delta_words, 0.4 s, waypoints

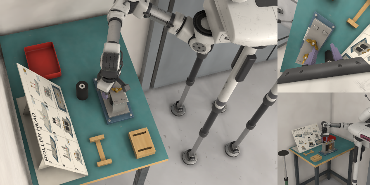R 25 1560 867, 0 100 1, -46 1 -89, 44. Camera 1701, 8 87 48, 100 -9 0

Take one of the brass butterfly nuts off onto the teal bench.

R right 15 near 29 cw 2 close 1
